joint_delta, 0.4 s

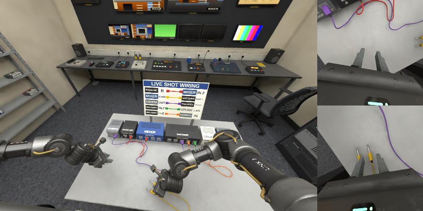R joints 58 6 -115 110 -47 -50 108, 285 33 57, 14 35 -93, 93 -37 1, 35. L joints 56 70 -96 126 -37 -31 85, 366 332 130, 28 -25 -93, -64 -76 1, 32. Torso joints 917. Base. Camera 133 8 799, 74 7 -67, 9 -100 0

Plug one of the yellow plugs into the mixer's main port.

R502426507406366594574500 L500500500500500500501500 B500500500
